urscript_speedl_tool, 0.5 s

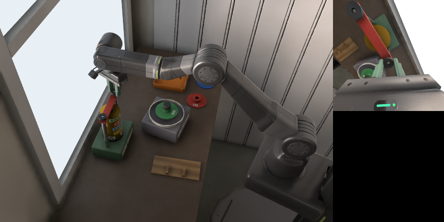R -174 991 978, 0 100 0, -79 0 62, 29. Camera 1250, 2 75 66, 100 -3 0

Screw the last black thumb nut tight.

speedl(in_tool([-0.001, 0.000, 0.000, 0.00, 0.00, 1.93]), a=5)
rq_move(204)
